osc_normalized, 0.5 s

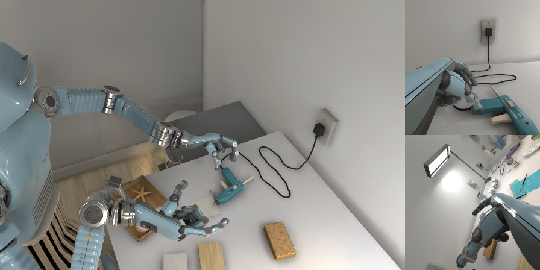R 579 -115 310, 64 76 0, 75 -63 -19, 73, tips 16 23 126, 16 155 127, 7 69 82, -10 63 71, -21 60 63. L 644 235 66, 40 -44 -80, -81 -59 -7, 49, tips 16 -56 128, 26 -122 127, 6 -122 127, -10 -63 71, -21 -61 63. Camera 593 -627 1043, -2 71 -70, 100 4 1

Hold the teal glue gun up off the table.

[0.000, -0.001, 0.000, 0.000, 0.000, 0.000, -0.35, 0.000, 0.000, 0.000, 0.000, 0.000, 0.000, 0.000, 0.000, 0.000, 0.000, 0.000, 0.000, 0.000, 0.000, 0.000, 0.022, -0.030, -0.246, 0.000, 0.000, 0.000, 0.25, 0.001, -0.018, -0.004, 0.000, 0.019, 0.000, 0.000, 0.014, 0.000, 0.000, 0.000, 0.000, 0.000, 0.000, 0.000]
